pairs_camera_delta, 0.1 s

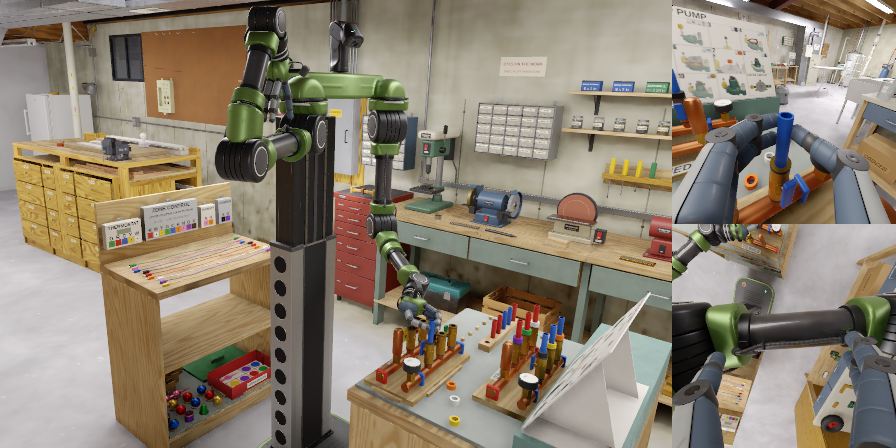R -150 -290 1364, -2 96 27, -30 25 -92, 126, tips 0 -75 146, 12 74 147, -12 74 147. L 276 297 1490, 34 37 -87, -94 6 -34, 9, tips 0 14 143, 12 -12 146, -12 -13 146. Base. Camera 1733, 3 -96 -27

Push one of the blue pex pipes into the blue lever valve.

R: position x=+0 y=+0 z=+1 rotation rx=+0.0 ry=+0.0 rz=-0.1 | L: position x=+0 y=-4 z=-1 rotation rx=-0.1 ry=+0.0 rz=+0.0 grip=+2 thumb thumb_x=+0 thumb_y=+2 thumb_z=+0 index index_x=+0 index_y=-2 index_z=+0 middle middle_x=+0 middle_y=-2 middle_z=+0 | base forward=+0 left=+0 turn_left=+0.0
